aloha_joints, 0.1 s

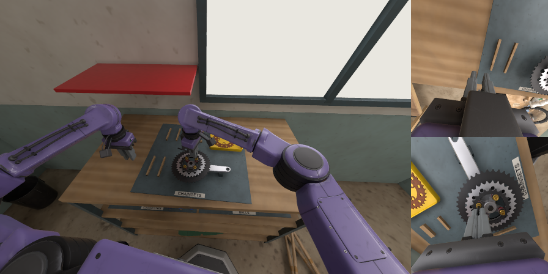R joints 94 -12 89 60 -51 -109 27, 482 149 106, 0 0 -100, -98 18 0, 4. L joints 95 92 91 120 -47 -118 75, 398 406 123, 0 0 -100, 13 -99 0, 16. Torso joints 730. Base. Head 13 46. Camera 129 18 597, 68 15 -72, 22 -98 0
[1.662, 1.600, 1.589, 2.089, -0.829, -2.054, 1.315, 0.17, 1.634, -0.202, 1.547, 1.046, -0.885, -1.905, 0.466, 0.04, 0.730, 0.000, 0.000, 0.000, 0.220, 0.800]

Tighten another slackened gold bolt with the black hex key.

[1.664, 1.599, 1.590, 2.088, -0.825, -2.058, 1.317, 0.17, 1.643, -0.203, 1.535, 1.039, -0.876, -1.895, 0.603, 0.00, 0.729, 0.000, 0.000, 0.000, 0.218, 0.801]
